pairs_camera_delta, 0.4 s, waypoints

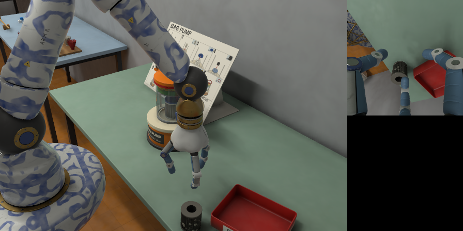R 39 145 827, 1 85 52, 96 13 -23, 72, tips 0 -44 146, 38 22 146, -38 22 147. Base. Camera 665, 0 -85 -53

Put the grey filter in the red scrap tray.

position x=+2 y=+48 z=-59 rotation rx=-0.3 ry=-4.3 rz=-2.6 grip=+1 thumb thumb_x=+0 thumb_y=+0 thumb_z=+0 index index_x=+0 index_y=+0 index_z=+0 middle middle_x=+0 middle_y=+1 middle_z=+0 | base forward=+0 left=+0 turn_left=+0.0
